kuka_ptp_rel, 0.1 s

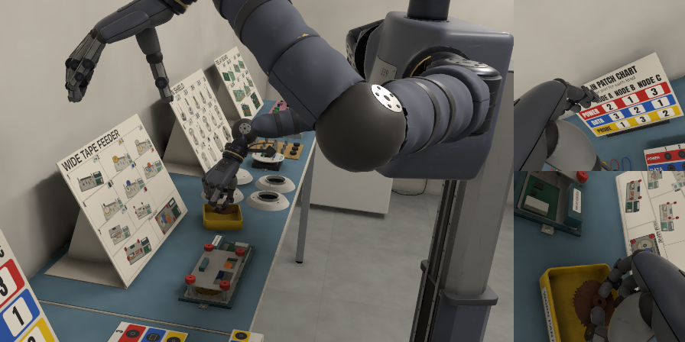R joints -21 52 4 96 85 -53 -61, 371 -401 35, 0 0 -100, 66 75 0, 5, tips 18 33 106, 18 61 108, 6 45 63, -10 42 57, -22 42 51. L joints 92 51 -58 103 70 -98 44, 560 254 503, 0 0 -100, -100 0 0, 96, tips 15 12 123, 21 -106 124, 4 -106 125, -13 -107 122, -28 -104 102. Torso joints 862. Base. Camera 475 1068 699, -12 -93 -35, -99 10 7

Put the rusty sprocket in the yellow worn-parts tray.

R: PTP_REL {A1 0.50, A2 -0.50, A3 -0.56, A4 -0.86, A5 -0.11, A6 0.17, A7 -0.71}
R: GRIP(0.0)
